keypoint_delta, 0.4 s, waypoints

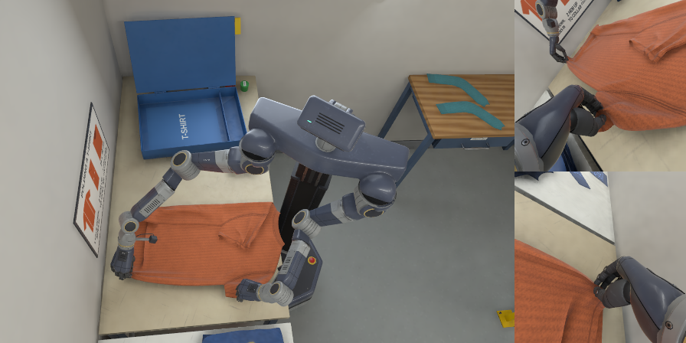R -355 1620 523, -1 100 -3, -20 -3 -98, 0, tips 16 44 122, 21 59 126, 4 59 125, -12 54 122, -28 56 109. L 119 1602 447, -1 100 0, 92 1 -40, 0, tips 16 -46 121, 20 -60 125, 4 -57 124, -12 -54 122, -28 -56 109. Base. Camera 2462, 8 84 53, 100 -10 0

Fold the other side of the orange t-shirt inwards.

R501495507499500502498499493t503522489i499483493m501493497r500499500l500500500 L499484516503499498503500498t503479489i500517493m500504498r500500500l500500500 B500500500
